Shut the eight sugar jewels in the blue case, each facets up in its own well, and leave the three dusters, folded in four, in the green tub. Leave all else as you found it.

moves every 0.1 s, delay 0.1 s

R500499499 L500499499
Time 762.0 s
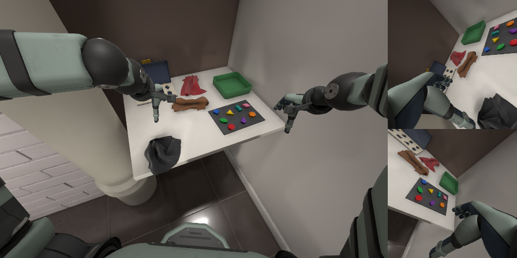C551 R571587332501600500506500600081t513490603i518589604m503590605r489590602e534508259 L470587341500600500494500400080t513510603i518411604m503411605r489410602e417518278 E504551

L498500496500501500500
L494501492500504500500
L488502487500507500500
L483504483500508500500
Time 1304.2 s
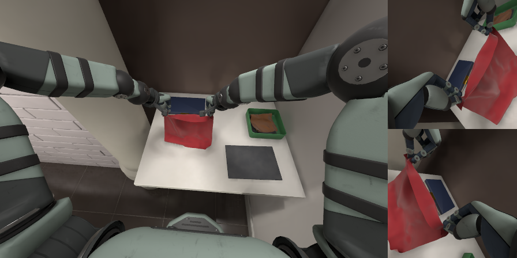C554 R517619356500600500475500597000t514535604i520540605m505537604r492536547e549522285 L470620357500600500460500408000t512467605i521460605m505462604r492464547e424526292 E505554

R501499499
hold
hold
hold
hold
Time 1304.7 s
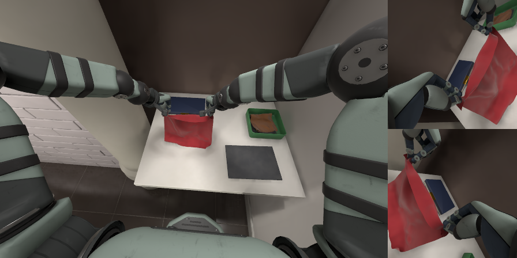C554 R517618356500600500475500597000t514535604i520540605m505537604r492536547e549522285 L470620357500600500460500408000t512467605i521460605m505462604r492464547e424526292 E505554

hold
R501499499 L501497500
R501498500 L501495501
R501497501 L501493501
R500497502 L501491501
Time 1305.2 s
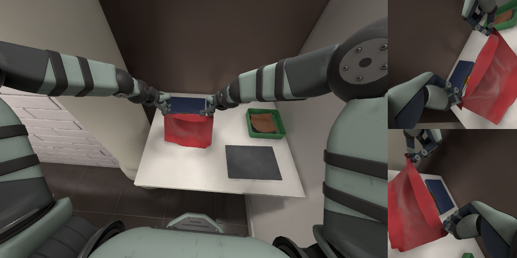C554 R517618356500600500475500597000t514535604i520540605m505537604r492536547e549522285 L470619358500600500460500408000t512467605i521460605m505462604r492464547e424526292 E505554

R500497502 L501490501
R501498501 L501491501
R501497501 L501491502
R501497502 L502491502
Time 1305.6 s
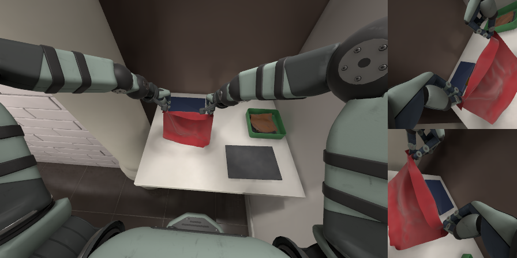C554 R517617357500600500475500597000t514535604i520540605m505537604r492536547e549522285 L470615359500600500460500408000t512467605i521460605m505462604r492464547e424524291 E505554

L502492501
R500498500 L501494500
hold
hold
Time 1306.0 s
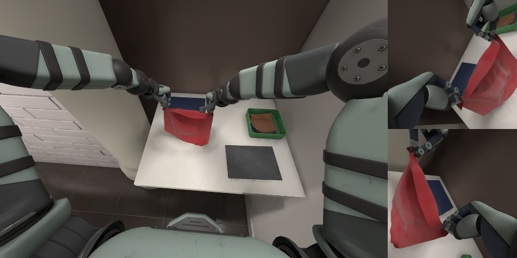C554 R517616358500600500475500597000t514535604i520540605m505537604r492536547e549522285 L470612360500600500460500408000t512467605i521460605m505462604r492464547e424523290 E505554

L500499499
hold
hold
hold
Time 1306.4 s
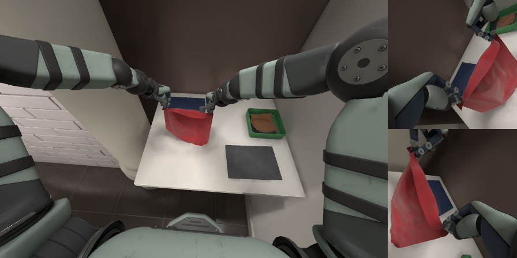C554 R517616358500600500475500597000t514535604i520540605m505537604r492536547e549522285 L470612360500600500460500408000t512467605i521460605m505462604r492464547e424523290 E505554

hold
hold
hold
hold
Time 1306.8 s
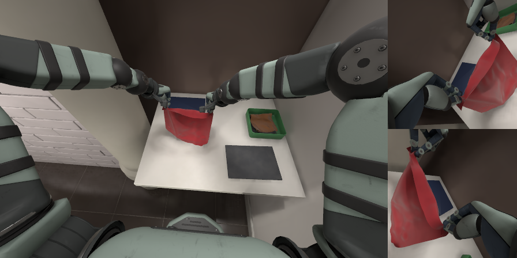C554 R517616358500600500475500597000t514535604i520540605m505537604r492536547e549522285 L470612360500600500460500408000t512467605i521460605m505462604r492464547e424523290 E505554

hold
hold
hold
hold
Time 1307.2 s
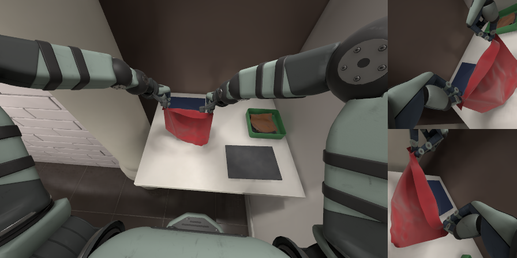C554 R517616358500600500475500597000t514535604i520540605m505537604r492536547e549522285 L470612360500600500460500408000t512467605i521460605m505462604r492464547e424523290 E505554

hold
R503500500 L502501500
R505501502 L504503503
R507501504 L506505506
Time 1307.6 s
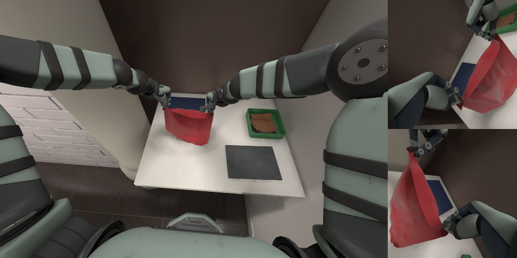C554 R518616359500600500475500597000t514535604i520540605m505537604r492536547e549522286 L471613360500600500460500408000t512467605i521460605m505462604r492464547e425523290 E505554

R508502505 L508506507
R509502506 L508506508
R509501507 L508504508
R508500508500501500500 L508503509500501500500
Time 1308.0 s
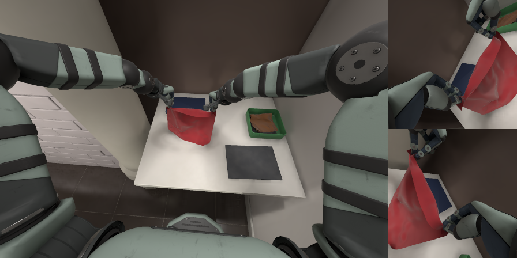C554 R521618361500600500475500597000t514535604i520540605m505537604r492536547e550524287 L474615364500600500460500408000t512467605i521460605m505462604r492464547e428526294 E505554

R508500508 L508501510
R508500508501501500500 L508501510500501500500
R508501508501501500500 L508500510500501500500
R508501509500502500500 L508501510501501500500
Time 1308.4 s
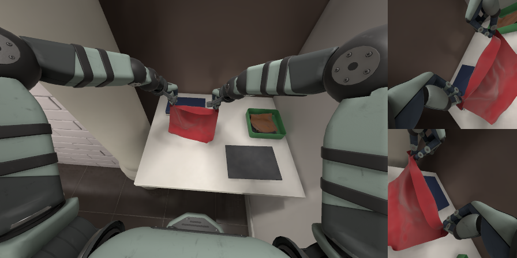C554 R524618366500600500476500597000t514535604i520540605m505537604r492536547e552526289 L477617369500600499459499409000t512467605i521460605m505462604r492464547e432528297 E505554

R507501508 L508500510501501500500
R506500506 L506500508500501500500
R504499504 L504500505500501500500
R502499502 L502500502
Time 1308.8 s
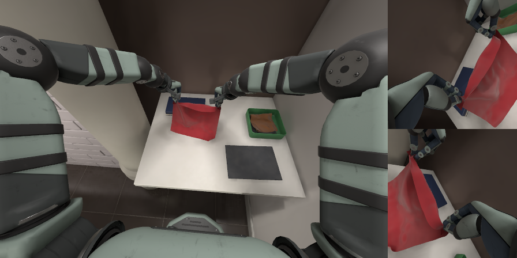C554 R527618369500600500478500598000t514535604i520540605m505537604r492536547e553528290 L480617373500600500458500409000t512467605i521460605m505462604r492464547e435530299 E505554

hold
L500499498
hold
hold
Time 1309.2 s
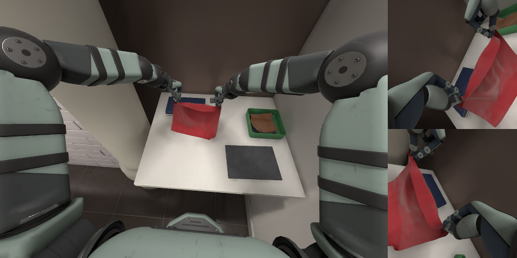C554 R527618370500600500478500598000t514535604i520540605m505537604r492536547e553528291 L480617374500600500457500410000t512467605i521460605m505462604r492464547e436531300 E505554

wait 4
R500499496 L499500496
R499499494 L498500493500499500500
R498500492 L497500489e494500498
R498500490500499500500 L497501486500499500500e493499497
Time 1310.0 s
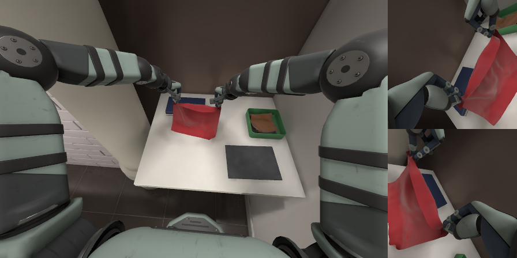C554 R527618368500600500478500598000t514535604i520540605m505537604r492536547e553528290 L480617372500600500458500409000t512467605i521460605m505462604r492464547e435530299 E505554

R497500489500498500500 L496501485500498500500e494498497
R497499489 L497501485
R497500489500498501500 L497502485500498500500
R497500490 L497501485
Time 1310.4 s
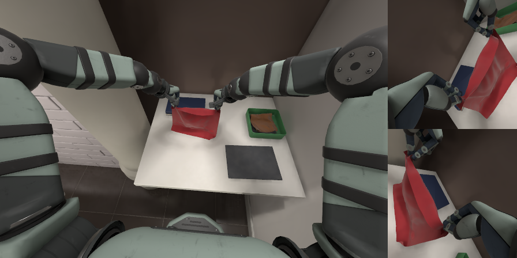C554 R525619364500600500476500597000t514535604i520540605m505537604r492536547e553526289 L478618366500600500460500408000t512467605i521460605m505462604r492464547e432529297 E505554

R497500490500498500500 L497501486500499500500
R497500489 L497501486500498500500
R497500489500498500500 L497501486
R497500490 L497501486500499500500
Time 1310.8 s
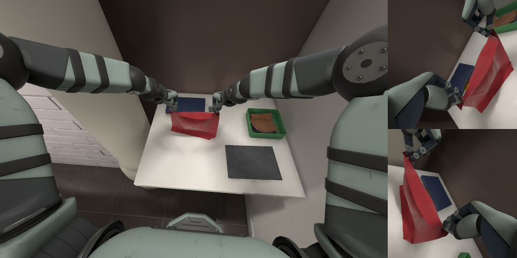C554 R524619360500600500473500596000t514535604i520540605m505537604r492536547e553524287 L477619360500600500462500407000t512467605i521460605m505462604r492464547e429527295 E505554

R498500492 L497501488
R499500494500499500500 L498501491500499501500
hold
R501499498 L501499498
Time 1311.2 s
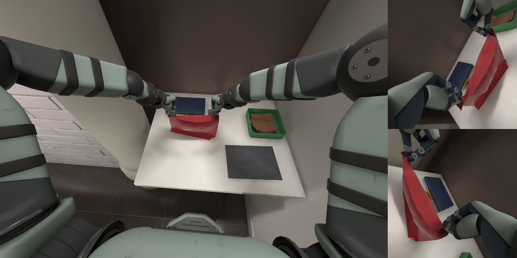C554 R523619358500600500472500596000t514535604i520540605m505537604r492536547e553523286 L475620356500600500463500407000t512467605i521460605m505462604r492464547e428525294 E505554

hold
hold
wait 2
R500500497 L500500497
R500500495 L500500495
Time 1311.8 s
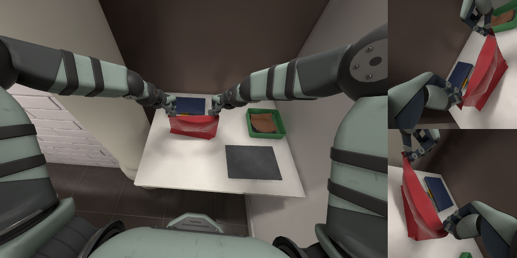C554 R523619357500600500472500596000t514535604i520540605m505537604r492536547e553523286 L475619356499600500463500407000t512467605i521460605m505462604r492464547e428525293 E505554

R499499492 L499500493
R499499490 L499500491
R499499490 L499500491
R499499490 L499501491
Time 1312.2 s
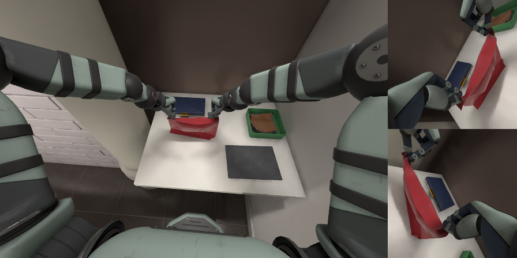C554 R523619354500600500472500596000t514535604i520540605m505537604r492536547e553522285 L475620353499600500463500407000t512467605i521460605m505462604r492464547e427524292 E505554

R499499490 L499501491
R499499490 L499500491
R499499492 L499500493
R499499494 L500500494
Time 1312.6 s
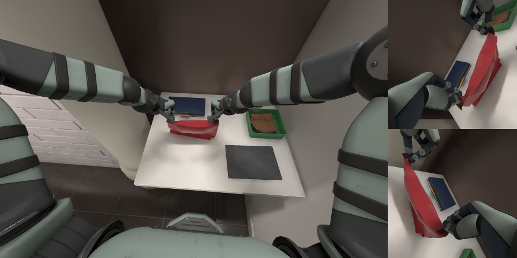C554 R522619351500600500472500596000t514535604i520540605m505537604r492536547e553520283 L474620350500600500463500407000t512467605i521460605m505462604r492464547e426524291 E505554

hold
hold
R501500499
hold
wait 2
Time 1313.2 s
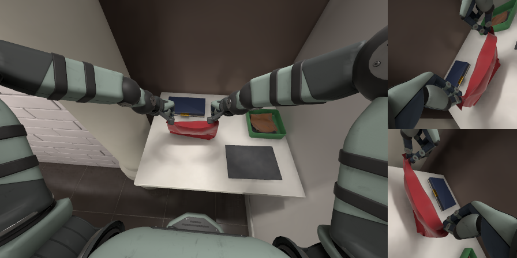C554 R522619350500600500472500596000t514535604i520540605m505537604r492536547e553520283 L474620349499600500463500407000t512467605i521460605m505462604r492464547e426523291 E505554

hold
hold
hold
hold
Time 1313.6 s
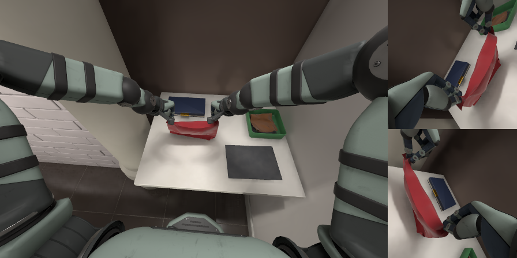C554 R522619350500600500472500596000t514535604i520540605m505537604r492536547e553520283 L474620349499600500463500407000t512467605i521460605m505462604r492464547e426524291 E505554

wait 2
R500500501 L500500502
R501500504501501500500 L500500506
R501501507 L500501511
R501501509500502500500 L501501515500501500500
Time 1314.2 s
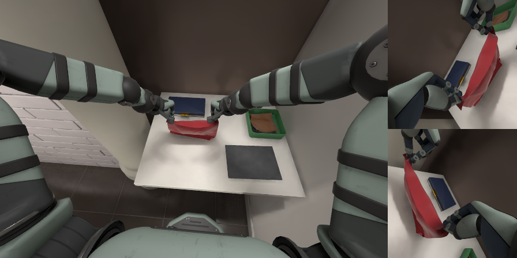C554 R522619351500600500472500596000t514535604i520540605m505537604r492536547e553520284 L474621351499600500463500407000t512467605i521460605m505462604r492464547e426524292 E505554

R501501512500502500500 L501501519500502499500
R501501514500503500500 L500502521
R501502515500503500500 L500502523500501500500
R501502515500503500500 L501502523501502500500
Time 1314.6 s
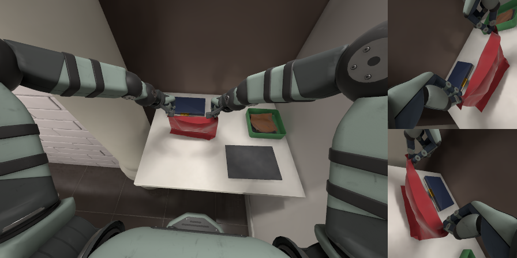C554 R522620356500600500476500597000t514535604i520540605m505537604r492536547e551523286 L474622359500600500462500408000t512467605i521460605m505462604r492464547e428527295 E505554

R502503514500503500500 L501503522501502500500
R502504513501503500500 L501505520500502500500
R502506513501502500500 L501506518
R502507513500502500500 L502508517501501500500
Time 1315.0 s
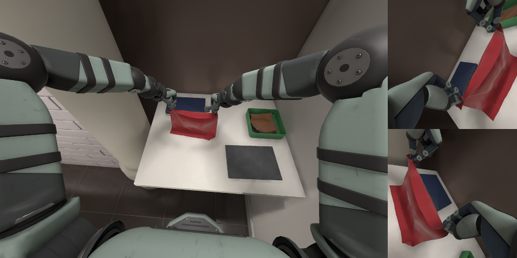C554 R522622363500600500480500598000t514535604i520540605m505537604r492536547e550527289 L475624369500600500459500409000t512467605i521460605m505462604r492464547e430532300 E505554

R503509513500502500500 L502510516501502500500
R503511512500503500500 L502511514
R503511512 L502511513500502500500
R503510512501502500500 L502511513
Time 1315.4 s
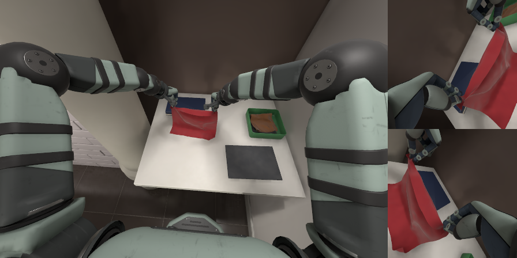C554 R523626369500600500483500599000t514535604i520540605m505537604r492536547e549532293 L475628376500600500457500410000t512467605i521460605m505462604r492464547e433538304 E505554

R502510511501502500500 L503511512500501500500
R502511509501502500500 L502511510501501500500
R502512508500502501500 L502512509501501500500
R502512507 L502512508
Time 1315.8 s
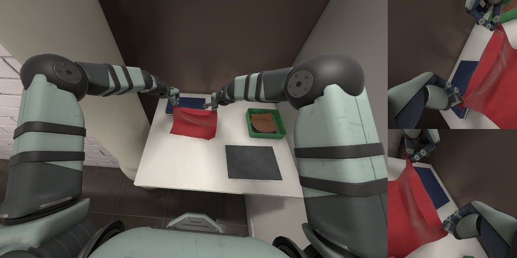C554 R524631375500600500486500599000t514535604i520540605m505537604r492536547e548538297 L476634382500600500455500411000t512467605i521460605m505462604r492464547e436545308 E505554

R502512506500501500500 L502513506
R502512504 L502513505
R502511504501501500500 L501512504
R502511504 L501511504
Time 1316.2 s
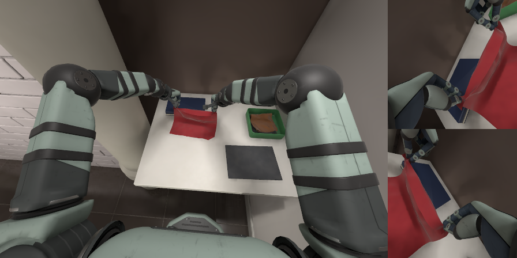C554 R525637378500600500488500599000t514535604i520540605m505537604r492536547e547544300 L477640386500600500455500411000t512467605i521460605m505462604r492464547e438551310 E505554

R502510503 L501510504
R502508502 L501509503
R501505502500501500500 L501506501
R501504501 L501504500
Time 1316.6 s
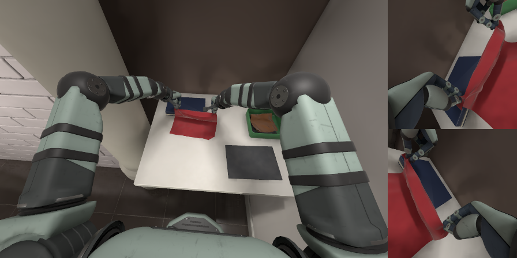C554 R526641380500600500488500599000t514535604i520540605m505537604r492536547e547549302 L477645388500600500454500411000t512467605i521460605m505462604r492464547e440556312 E505554

hold
L500500499
R500499498
hold
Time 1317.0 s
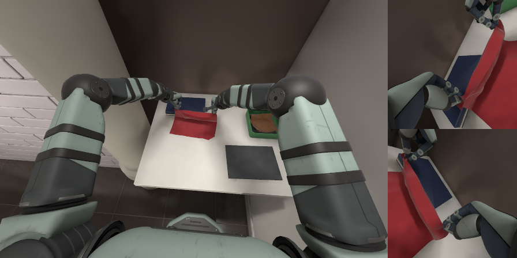C554 R526643380500600500489500599000t514535604i520540605m505537604r492536547e547550302 L477646389500600500455500411000t512467605i521460605m505462604r492464547e441557312 E505554

hold
R500500497 L500499496
R499500494 L499500493
R499500491 L498500491
R498500488 L498500489
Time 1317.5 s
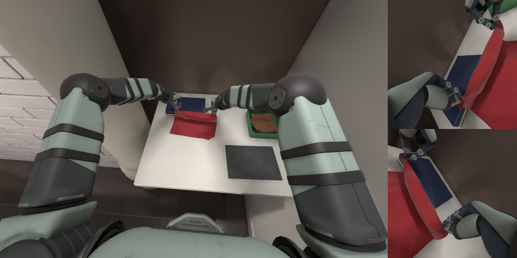C554 R525643379500600500489500599000t514535604i520540605m505537604r492536547e547550302 L477646387500600500455500411000t512467605i521460605m505462604r492464547e440556312 E505554

R498502486 L497502487500499500500
R497504484 L496504485
R497505484 L496504484e492499499
R498506484 L496504484e492500499
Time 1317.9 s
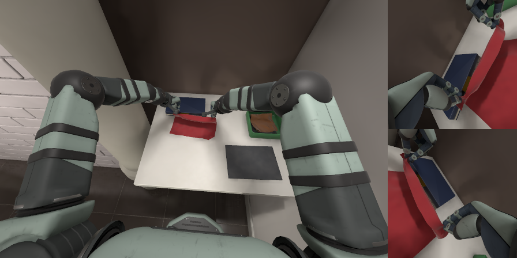C554 R524644374500600500489500599000t514535604i520540605m505537604r492536547e547547301 L475648382500600500455500411000t512467605i521460605m505462604r492464547e437554311 E505554

R498507484 L497506485e494501499
R498508485 L497508486e496502500
R498508487 L498508487e497503501
R498509487 L498508488e497504501
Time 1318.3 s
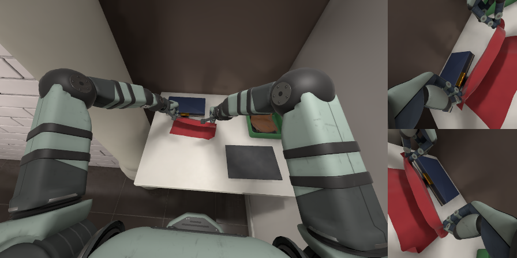C554 R523647368500600500489500599000t514535604i520540605m505537604r492536547e546546301 L474650376500600500455500411000t512467605i521460605m505462604r492464547e434553310 E505554

R498510489 L498509489e497506501
R498511490 L498509490
R499510491 L498509491
R500509492 L499509492
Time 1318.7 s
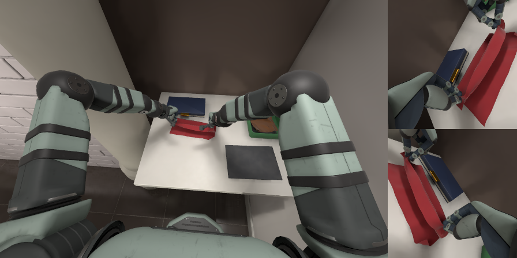C554 R522652364500600500489500599000t514535604i520540605m505537604r492536547e545547301 L473654372500600500455500411000t512467605i521460605m505462604r492464547e432554310 E505554

R500508493 L499507494
R500507495 L500505496500499500500
R500505496 L500504496
R500503497 L500503497
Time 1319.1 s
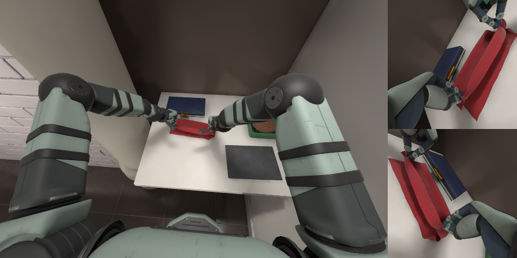C554 R522656361500600500489500599000t514535604i520540605m505537604r492536547e545549302 L472658370500600500456500410000t512467605i521460605m505462604r492464547e432555311 E505554

R500501498 L500501498
hold
hold
R500501499 L501501498
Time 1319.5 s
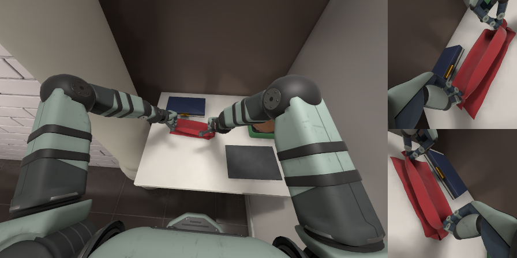C554 R522657361500600500489500599000t514535604i520540605m505537604r492536547e545550302 L472659369500600500456500410000t512467605i521460605m505462604r492464547e432556311 E505554

R500503498 L501502498
R500505497 L500504498
R500506496 L500505497
R500507495 L499506495
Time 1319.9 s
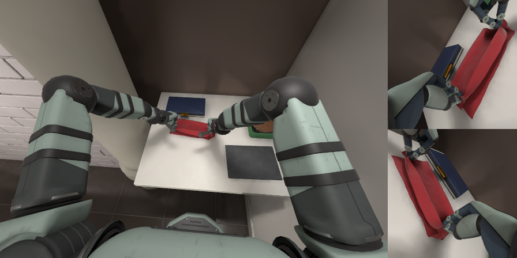C554 R521659360500600500489500599000t514535604i520540605m505537604r492536547e544551302 L472661369500600500456500410000t512467605i521460605m505462604r492464547e432557311 E505554

R499507494 L499506493
R499506492 L499506492
R499504491 L499504491
R499502490 L499502489
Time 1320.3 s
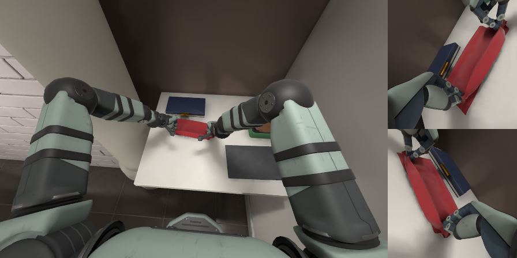C554 R521662358500600500489500599000t514535604i520540605m505537604r492536547e544553303 L471664366500600500456500410000t512467605i521460605m505462604r492464547e431558311 E505554

R499501489 L498500489
R499501489 L498500489
R499500489 L499500488
R498500489 L499500488
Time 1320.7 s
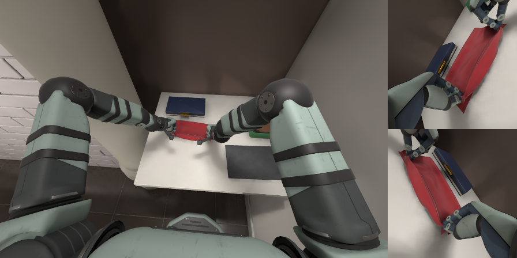C554 R520663353500600500489500599000t514535604i520540605m505537604r492536547e543553303 L471664362500600500456500410000t512467605i521460605m505462604r492464547e430558311 E505554

R498500488 L499500489
R499500490 L499500490
R500500492 L499500491
R500500494 L499500493
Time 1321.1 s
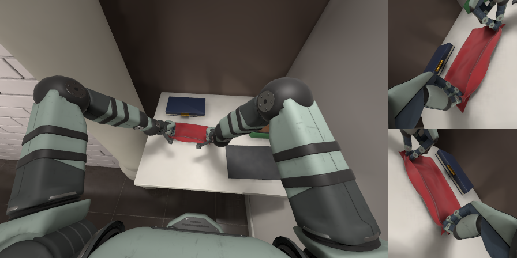C554 R519663349500600500489500599000t514535604i520540605m505537604r492536547e542552302 L470665357500600500456500410000t512467605i521460605m505462604r492464547e428557310 E505554

R500500495 L500500495
L500499497
hold
hold
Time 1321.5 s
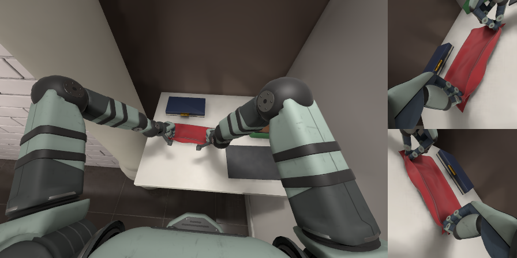C554 R519664348500600500489500599000t514535604i520540605m505537604r492536547e542551302 L470665356500600500456500410000t512467605i521460605m505462604r492464547e428556310 E505554

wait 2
Rt503526486i496488494m498491493 Lt504471485i494513493m499510493r500500501
Rt501511494i499499498m500502498r500499503 Lt502486494i498502499m500498498r500501504
Rt499492500i501512500m500517501r500500505 Lt500505499i499488500m501486501r500501504
Rt499485501i500515501m500520501r500498507 Lt500513500i500484501m500483501r500502506
Rt498482502i499514500m500519502 Lt500516501i500485500m500483502r500501505
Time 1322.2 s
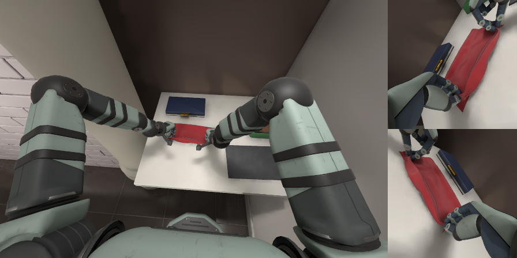C554 R519664348500600500489500599001t514534603i521548605m505546604r492535551e542551302 L470665356500600500456500410001t513467603i520453605m505453604r492465551e428556310 E505554

Rt499489501i499508500m500508501r500499503 Lt500510501i499491500m500491501
Rt499497500i500502499m500502500 Lt500503500i499497499m500497500r500500502
Ri500499500m500499500 Li499500500
Rt500501500 Lm500501500
hold
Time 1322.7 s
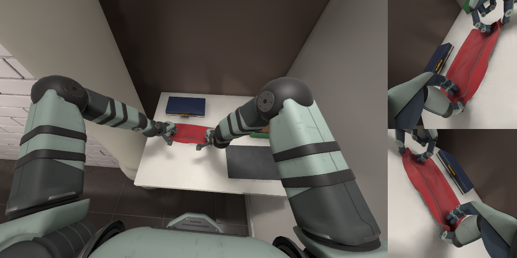C554 R519664348500600500489500599024t512521604i520558605m505558605r492534555e542551302 L470665356500600500456500410024t513479604i520442606m505442605r492466555e428556310 E505554

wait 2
R500499498t500496500i500504500m500504500 L500499498
R500498497t500494500i500506500m500506500 L500498497
R501497495 L500497496
R501497494 L499497494
R501495494 L499495493
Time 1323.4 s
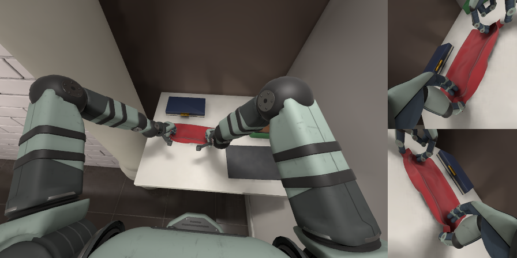C554 R519663347500600500489500599034t512516604i520562605m505563605r492534555e542551302 L469664355500600500456500410024t513479604i520442606m505442605r492466556e427556310 E505554

R501492493 L499492493
R501490493 L499489493
R501488494500499500500 L499487493
R500487495500498500500 L497484492500502500500
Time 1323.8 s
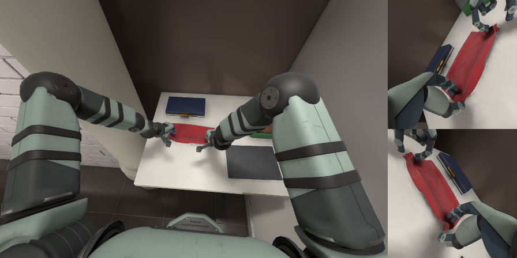C554 R519660345500600500489500599036t512515604i520563605m505564605r492534555e542548301 L469661353500600500456500410024t513479604i520442606m505442605r492466556e426553308 E505554

R498487497500496500500 L494482490500504500500e488487491
R496487500500494500500 L491480489500505500500e483485488
R495489502500492500500 L488479488500506500500e482485486
R494491503500490500500 L486477486500508500500e480484483
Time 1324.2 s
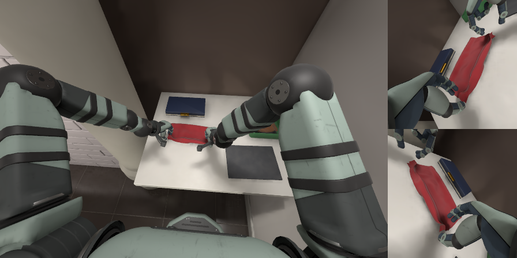C554 R518655344500600500483500599036t512515604i520563605m505564605r492534555e543543299 L466654349500600500452500413024t513479604i520442606m505442605r492466556e420546304 E505554

R493493505500488500500 L484476485500510500500
R493493506500487501500 L484477485500510500500
R493494506500486501500 L484480485500509501500
R493494506500486500500 L485482486500509501500
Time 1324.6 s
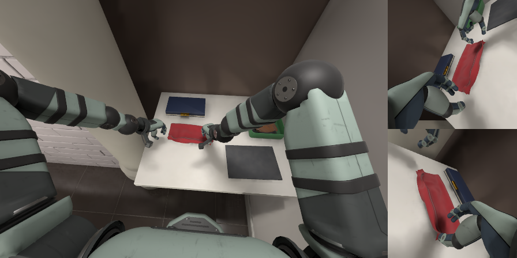C554 R515652346500600500466500594036t512515604i520563605m505564605r492534555e545541298 L459644343500600500440500420024t513479604i520442606m505442605r492466556e411539295 E505554

R492496506500486500500 L486485486499508500500
R491497507501486500500 L487487487499507500500
R491498507500485500500 L488489487500506500500
R491500507500484501500 L489489487500505500500
